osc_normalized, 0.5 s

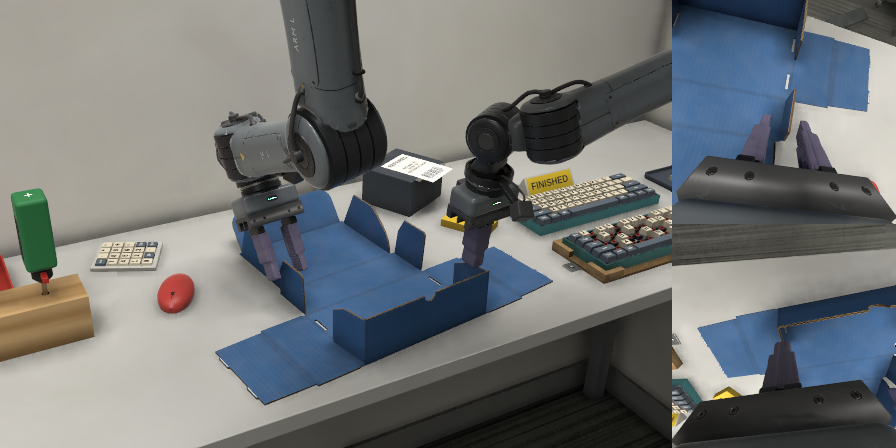R 92 -105 885, 10 0 -99, -2 100 0, 0. L 255 128 857, -53 -2 -85, -3 100 0, 38. Base. Camera -700 688 1518, 73 -50 -47, -56 -83 1

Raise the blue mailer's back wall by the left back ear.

[0.000, 0.000, 0.000, 0.000, 0.000, 0.000, 1.00, -0.009, -0.004, -0.007, 0.002, 0.011, -0.001, 0.54, 0.000, 0.000, 0.000]
